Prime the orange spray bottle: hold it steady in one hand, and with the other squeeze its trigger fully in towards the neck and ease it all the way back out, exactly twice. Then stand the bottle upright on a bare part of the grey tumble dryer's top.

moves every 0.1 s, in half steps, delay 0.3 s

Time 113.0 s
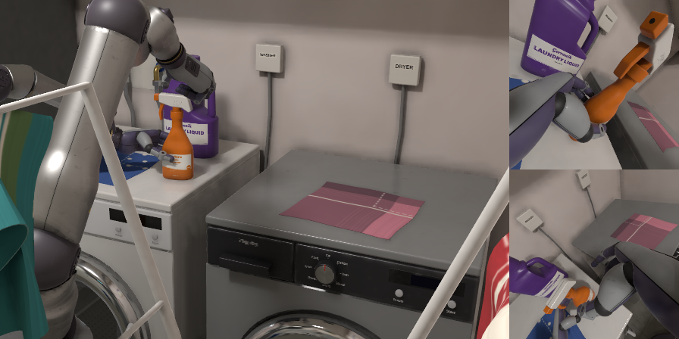C519 R461577622469563571594534510051t517501636i527601638m505536598r489530588 L452626647583535456453500412047t516478637i526415638m505416638r485418634

R490520522 L504470486499474498500
R488522526 L506484482499470498500
R489522525 L506492482500470500500
R490520522 L505490485500474500500
R493514516 L504494489499480498500
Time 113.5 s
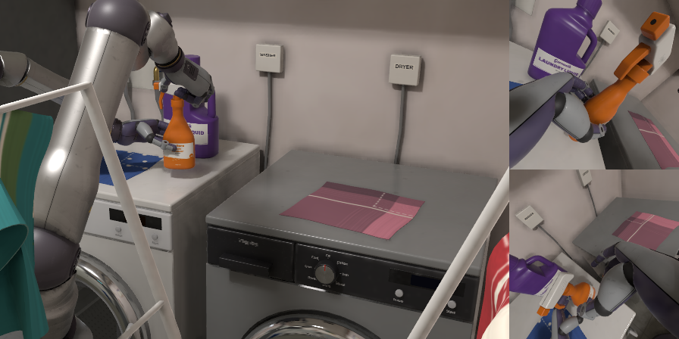C519 R459581627469563571594534510051t517501636i527601638m506536598r489530588 L454618645590534472470500405047t516479637i526415638m505416638r485419633

R493512514 L502494493499484498500
L500496497500492500500
hold
hold
hold
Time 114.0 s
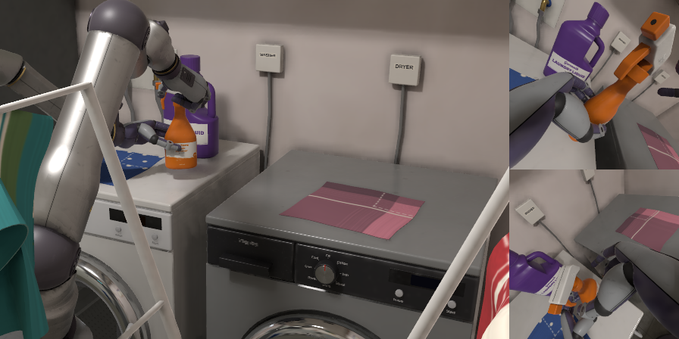C519 R457584631469563571594534510051t517501636i527601638m506536598r489530588 L455617643593534488487500401047t516479637i526415638m506416638r485419633

R489510512500506500500
R478522527503510500500
R476532536503510500500 Lt505462488r500506499
R480532538
R483528536500504500500
R488522526 L500498500
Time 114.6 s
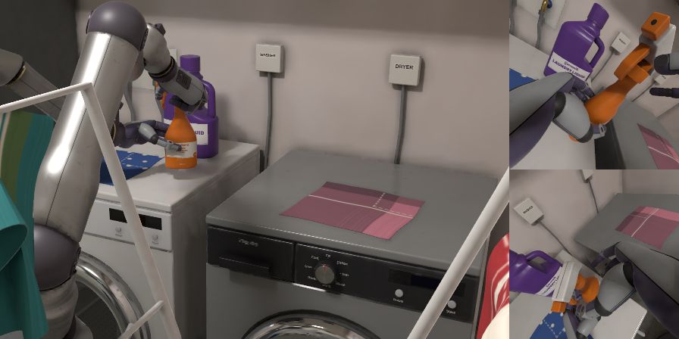C519 R455587634472563573594534507051t517501636i527601638m505536598r489530588 L455617643593534488487500401047t516479637i526415638m506416638r485419633

R493514514
hold
hold
hold
Rt499508500i499494500
